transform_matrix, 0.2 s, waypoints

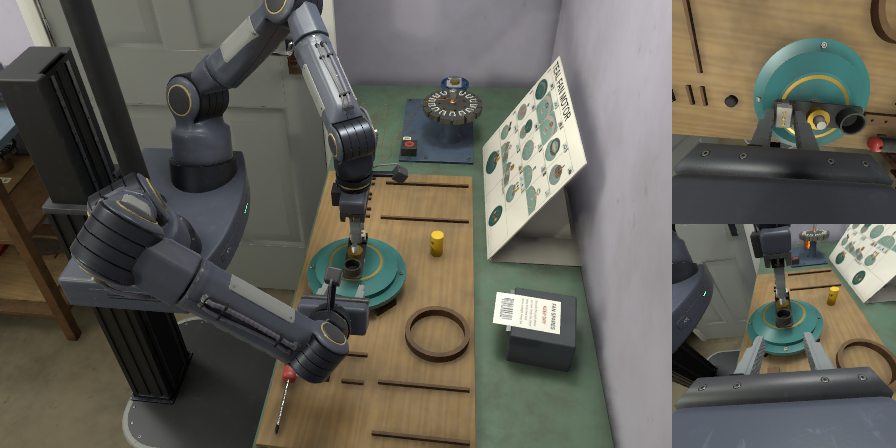R 454 -254 142, 1 91 -42, 100 -1 0, 52. L 454 -59 108, 0 0 -100, 1 -100 0, 27. Base. Camera 605 -986 958, -15 74 -66, 99 15 -6
right matrix: 0.003 1.000 0.009 0.454 0.421 -0.009 0.907 -0.254 0.907 0.001 -0.421 0.142; gripper: 0.052
left matrix: 1.000 0.006 0.000 0.454 0.006 -1.000 0.004 -0.059 0.000 -0.004 -1.000 0.108; gripper: 0.027
base: 0.000 0.000 0.000

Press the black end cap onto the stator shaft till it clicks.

right matrix: 0.003 1.000 0.003 0.454 0.431 -0.004 0.902 -0.254 0.902 -0.001 -0.431 0.142
left matrix: 1.000 0.006 0.001 0.454 0.006 -1.000 0.002 -0.058 0.001 -0.002 -1.000 0.121
base: 0.000 0.001 0.000
